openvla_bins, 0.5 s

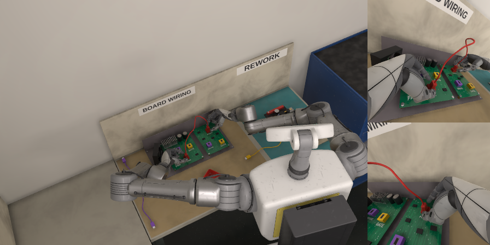R 137 20 2133, -58 70 41, -41 -69 60, 15, tips 15 29 134, 16 74 135, 7 47 80, -11 43 71. L -1 165 2029, 78 3 62, 45 66 -60, 15, tips 15 -28 134, 16 -73 135, 7 -47 80, -11 -44 71. Base. Camera 1690, -10 -65 -76

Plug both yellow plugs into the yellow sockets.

169 125 90 134 137 119 38 128 128 128 128 128 128 128 128 128 128 128 128 133 128 93 114 126 146 38 128 128 128 128 128 128 128 128 128 128 128 128 128 128 128
